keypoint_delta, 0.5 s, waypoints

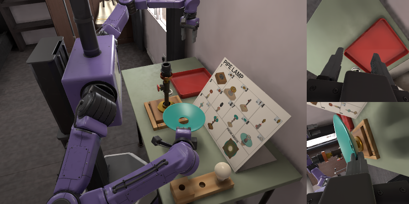R 81 624 554, 12 43 89, -6 90 -43, 2. L 177 553 1200, 0 100 0, 77 0 -64, 59. Base. Camera 1545, -3 65 76, 100 5 0

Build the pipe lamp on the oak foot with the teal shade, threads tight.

R529349591406504490413496495 L500500501 B500500500
